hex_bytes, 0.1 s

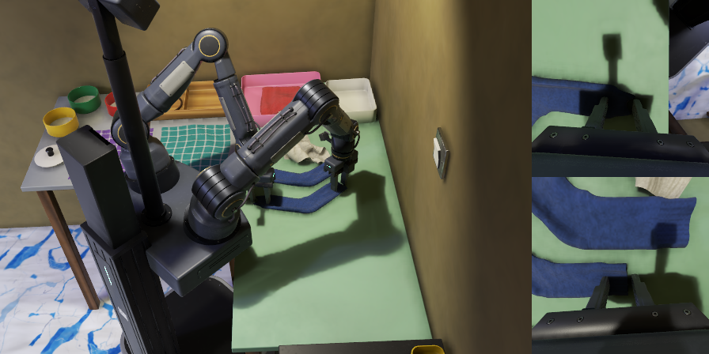R 160 1354 1402, -5 100 -4, 74 6 67, 37. L -97 1353 1349, 7 100 -2, -97 7 22, 40. Base. Camera 1368, -4 68 73, 100 6 0

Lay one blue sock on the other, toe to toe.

7FF7F8811800800800AAE800800800800800800A25800800800
